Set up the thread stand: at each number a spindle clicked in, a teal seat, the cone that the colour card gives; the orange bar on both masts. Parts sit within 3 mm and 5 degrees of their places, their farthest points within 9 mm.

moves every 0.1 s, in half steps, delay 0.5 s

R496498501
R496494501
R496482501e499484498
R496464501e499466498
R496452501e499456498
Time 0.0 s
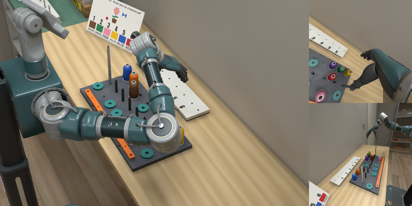C542 R516755563501600500589499546096t515488623i521606624m504606625r487607622l472604602e510733474

R496446501e500454500
R498448501e499454498
R498454501e499456498
R498458501e499458496
R496464501e499464496
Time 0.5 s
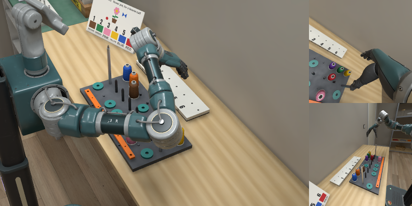C542 R516750563500600500589499546096t515488623i521606624m504606625r487607622l472604602e510729474

R496478501e501474496
hold
hold
hold
hold
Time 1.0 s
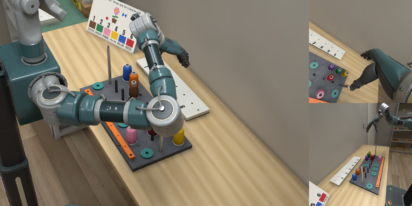C542 R516737563500600500589499546096t515488623i521606624m504606625r487607622l472604602e510717474

hold
B500502500
B500508500
B499518500
B499528500
B499537500
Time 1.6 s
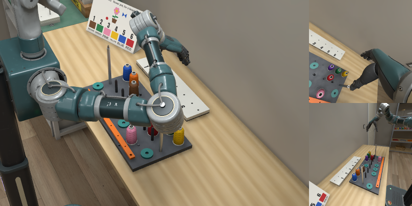C542 R516736563500600500589500546096t515488623i521606624m504606625r487607622l472604602e510713474

B498545500
B498552500
B498557500
B498562499
B497566499
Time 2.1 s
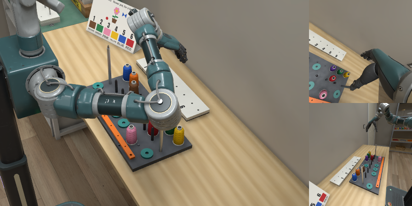C542 R513736568500600501589499546096t515488623i521606624m504606625r487607622l472604602e507713480

B497568500
B498569500
B498569500
B498568499
B497565500
